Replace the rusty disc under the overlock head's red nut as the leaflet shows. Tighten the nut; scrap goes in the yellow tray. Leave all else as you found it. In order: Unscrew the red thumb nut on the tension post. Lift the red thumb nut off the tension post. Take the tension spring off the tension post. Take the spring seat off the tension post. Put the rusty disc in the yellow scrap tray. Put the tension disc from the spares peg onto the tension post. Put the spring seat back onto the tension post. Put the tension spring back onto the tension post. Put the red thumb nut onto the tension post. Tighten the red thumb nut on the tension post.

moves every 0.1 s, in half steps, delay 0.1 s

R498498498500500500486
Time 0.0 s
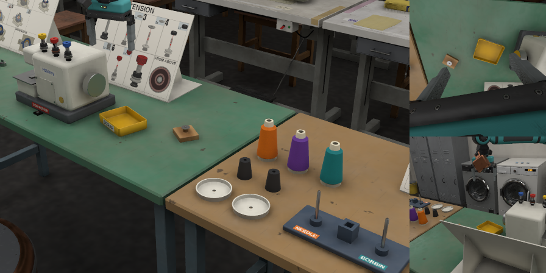C528 R437634628500600500408500538110

R491498506500506500500
R482498513500516500482
R461498531500534500500
R440498551500554500486
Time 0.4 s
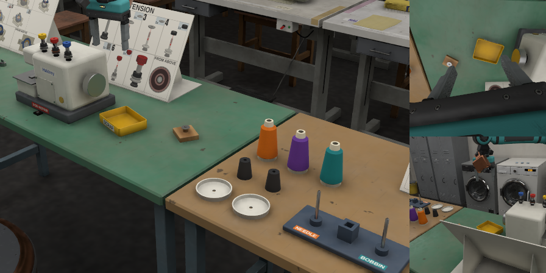C528 R436634630500600500410500543082

R421500570500574500500
R409502583500586498486
R404502588502594498500
R400502588502596500486
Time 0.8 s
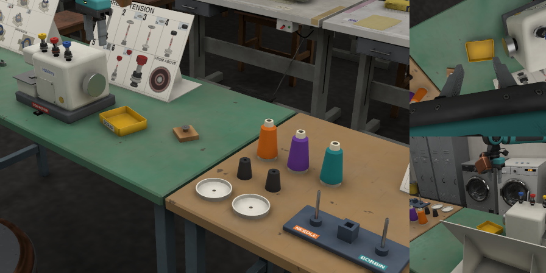C528 R422635643500600499438501579054

R400502588502596500500
R400502588502594500500
R400504588502594500500
R400502588502596500500
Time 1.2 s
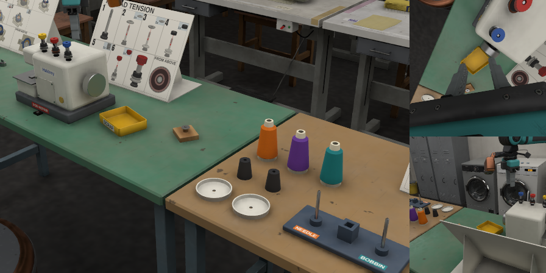C528 R405636658500600500493500600040

R407506583502592502500
R416508575502582502500
R435512556500562502500
R457516536500542502500
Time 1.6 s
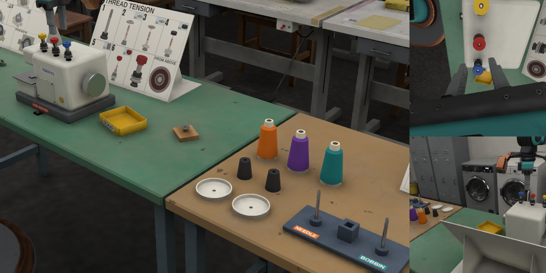C528 R389637673501600500546500589040

R481514518500522500500
R493508505502510500500
hold
hold
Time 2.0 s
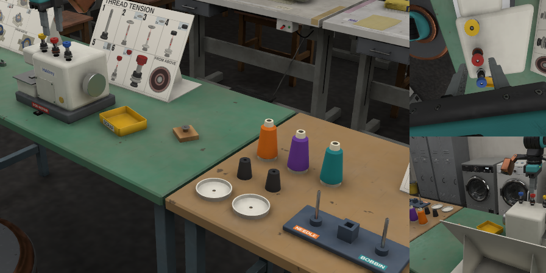C528 R385640676501600500558500582040

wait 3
R498496498
hold
R497496496
hold
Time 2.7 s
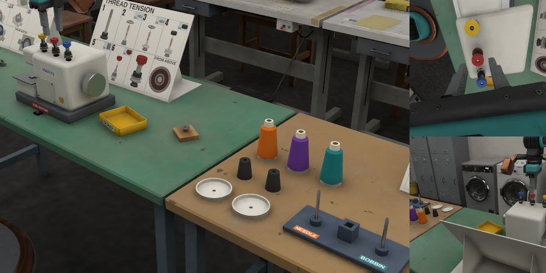C528 R385639676500600500558499582040

hold
hold
R498504500
R498512498
R500524498
